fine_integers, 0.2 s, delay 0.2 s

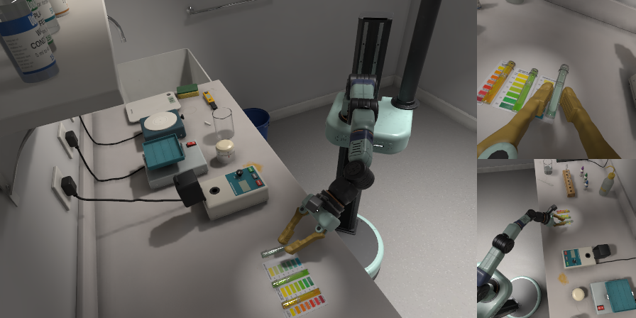R 614 -61 59, 64 -53 -56, -64 -77 0, 12. Camera 1040 80 704, -67 -38 -64, -41 91 -11
61442,-6117,5948,23725,-8637,12594,1245

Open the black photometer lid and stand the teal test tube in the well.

61065,-6230,6111,23863,-8137,12433,800
